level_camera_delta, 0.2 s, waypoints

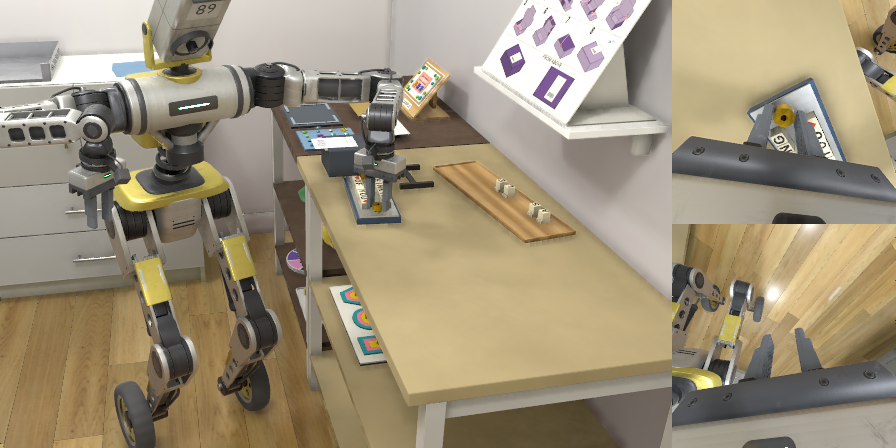R -473 689 1419, -11 99 7, -49 0 -87, 30. L 106 748 1633, 0 100 0, -83 0 56, 30. Base. Camera 792, 0 44 90, 100 -1 0

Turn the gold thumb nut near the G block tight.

L500500500500545500482 B500500500
